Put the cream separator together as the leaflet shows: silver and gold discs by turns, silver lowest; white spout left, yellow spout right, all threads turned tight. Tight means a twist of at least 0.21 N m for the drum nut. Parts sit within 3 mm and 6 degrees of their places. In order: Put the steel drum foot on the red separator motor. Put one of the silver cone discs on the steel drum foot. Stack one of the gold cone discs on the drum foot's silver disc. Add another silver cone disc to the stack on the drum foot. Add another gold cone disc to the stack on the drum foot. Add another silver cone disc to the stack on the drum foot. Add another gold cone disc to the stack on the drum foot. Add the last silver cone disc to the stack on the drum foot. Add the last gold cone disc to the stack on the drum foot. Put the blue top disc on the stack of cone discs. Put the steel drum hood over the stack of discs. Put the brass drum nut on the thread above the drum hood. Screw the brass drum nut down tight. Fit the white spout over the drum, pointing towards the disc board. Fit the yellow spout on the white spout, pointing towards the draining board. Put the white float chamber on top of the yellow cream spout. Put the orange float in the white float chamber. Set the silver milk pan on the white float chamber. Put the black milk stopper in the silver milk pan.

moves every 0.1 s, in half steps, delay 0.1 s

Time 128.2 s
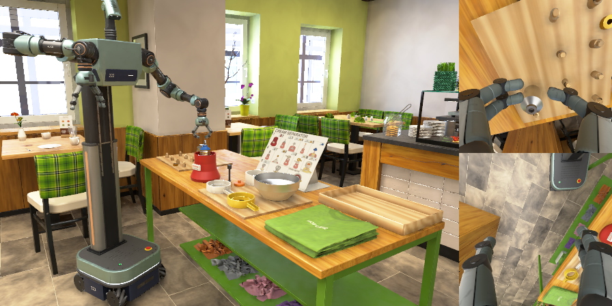C512 R345529634500600500553500585126t500425646i512574647m488574647e266465646 L452602840501600500402501482033t500526629i512475631m488475631e391512881

L487528604
L490544582
L492558555
L493556524500500502500
L496538507
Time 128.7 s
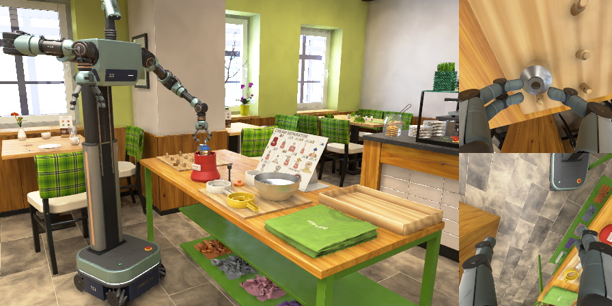C512 R345529635500600500553500585126t500425646i512574647m488574647e266465646 L450612858500600500402500482033t500526629i512475631m488475631e389511883

L498518499
hold
hold
hold
hold
hold
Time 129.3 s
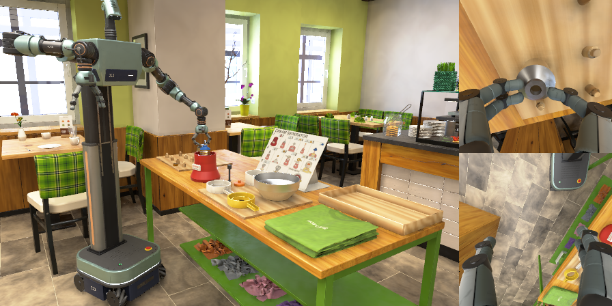C512 R345529634500600500553500585126t500425646i512574647m488574647e266465646 L450616858500600500402500482033t500526629i512475631m488475631e388514881

hold
hold
L498498500
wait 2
L498500500t500493500i500505500m500505500
L496502499
Li500505500m500505500
L498500500t500502500m500505500
Lt500500499i500503499m500502499
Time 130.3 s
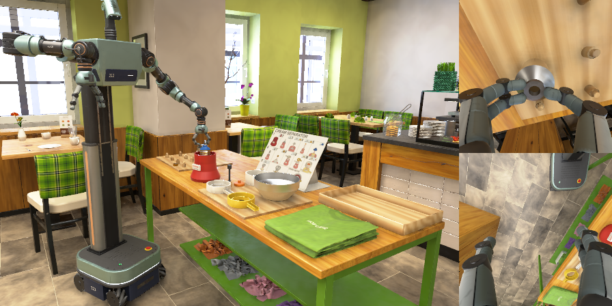C512 R345529634500600500553500585126t500425646i512574647m488574647e266465646 L450616857500600500402500482024t500520630i512479631m488480631e388514881

Lt500493495i500509495m500507496
L498496500t500485492i500513493m500511494
L498490500t500488494i500510495m500509496
L500480498i500511496
L502470491m500510496
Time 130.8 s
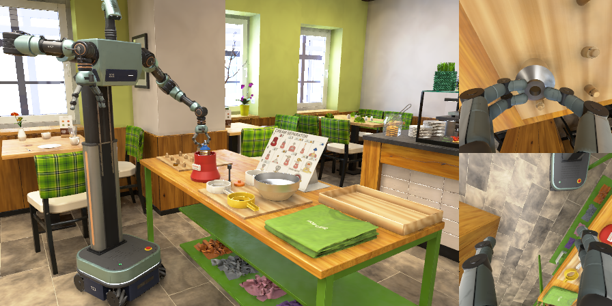C512 R345529634499600500553500585126t500425646i512574647m488574647e266465646 L450615857500600500402500482022t500521629i512480631m488482630e388513882

L510458465i500511495
L516452439t500487493i500512495m500510495
L525450414t500485492i500513494m500512494
L529454403t500484490i500514493m500513493
L531456396t500483489i500515492
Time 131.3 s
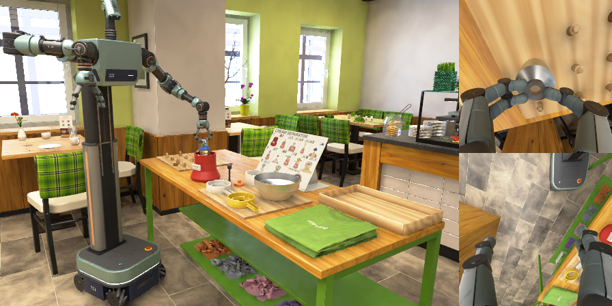C512 R345529634499600500553500585126t500425646i512574647m488574647e266465646 L455604840500600500402500482022t500521630i512481631m488482631e392516878

L529458397t500484490
L529456397i500514493
L527454397
L523454396
L519454397
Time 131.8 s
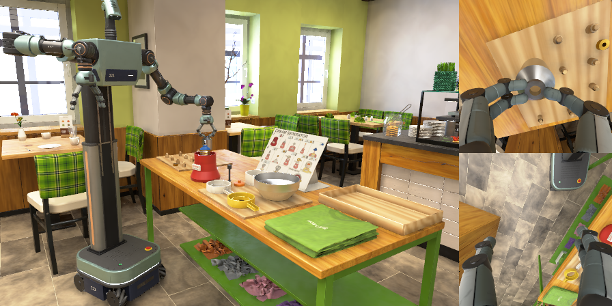C512 R345529634499600500553500585126t500425646i512574647m488574647e266465646 L463593813500600500402500482022t500521630i512481631m488482631e396533856

L517454397
L516452400
L513450396
L511450397500500498500
L507450398494500493500
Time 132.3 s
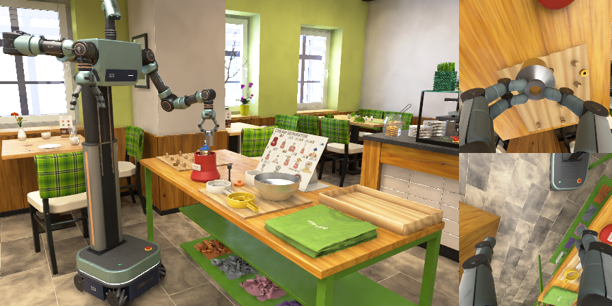C512 R345529634499600500553500585126t500425646i512574647m488574647e266465646 L467581786500600500402500482022t500521630i512481631m488482631e401541827

L503448399491500488500
L500446402490500484500
L495446400490500482500
L493446399491500486500
L493448399494500491500
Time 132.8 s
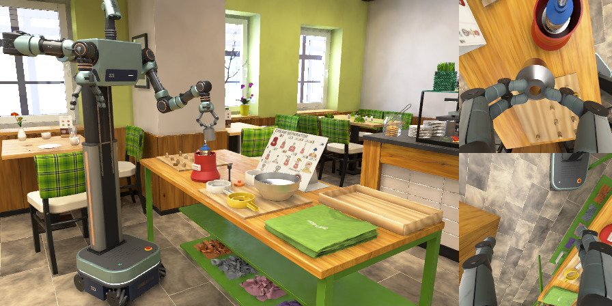C512 R345529634499600500553500585126t500425646i512574647m488574647e266465646 L467568759513599492402511482022t500521630i512481631m488482631e398541803

L494458395498500499500
L494472395503500505500
L492486397507500513500
L493496407510500516500
L495500433510500516500
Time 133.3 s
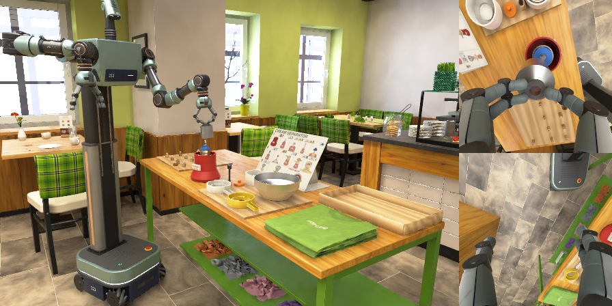C512 R345530634499600500553500585126t500425646i512574647m488574647e266465646 L466562732506600496402505482022t500521630i512481631m488482631e401529778

L497498460507500513500
L499498486
L498496499500500502500
hold
Lt500485491m500512493
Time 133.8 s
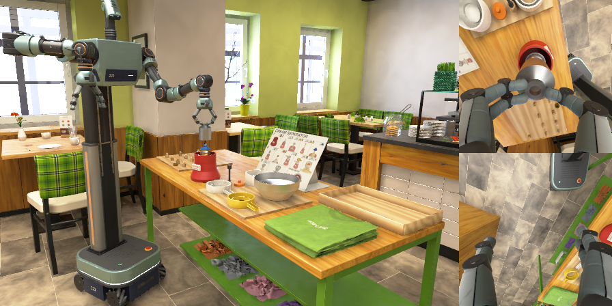C512 R345529634500600500553500585126t500425646i512574647m488574647e266465646 L465562726500600501402500482022t500521630i512481631m488482631e404523774

hold
hold
hold
hold
L499498504
hold
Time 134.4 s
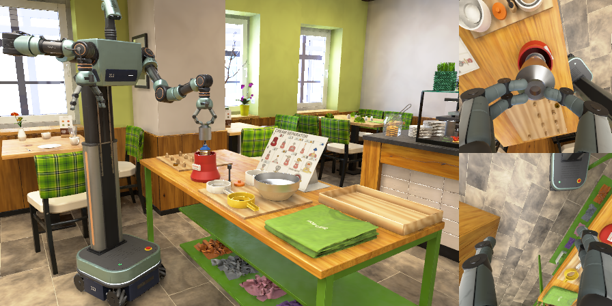C512 R345530634500600500553500585126t500425646i512574647m488574647e266465646 L465562726500600500402500482022t500521630i512481631m488482631e404523774

L499498504
hold
L499498504
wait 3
L499506504500500502500
L499518504501500504500
L501532504
L500540502
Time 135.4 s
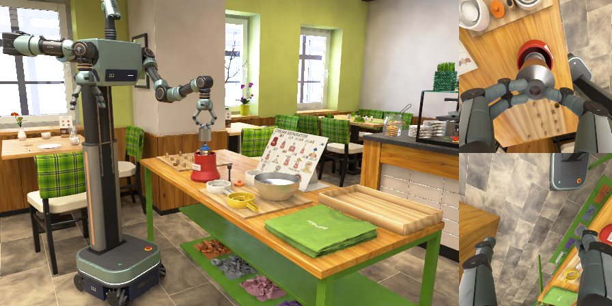C512 R345530634500600500553500585126t500425646i512574647m488574647e266465646 L465565726498600501402499482022t500521630i512481631m488482631e405523774

L499544502
L497546505
L497558505
L497568505
L499562504
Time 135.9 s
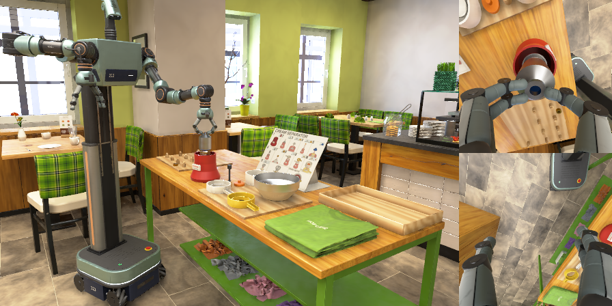C512 R345530634500600500553500585126t500425646i512574647m488574647e266465646 L465581726498600501402498482022t500521630i512481631m488482631e404525776

L500548502
L500530502
L499514502
L499504502
hold
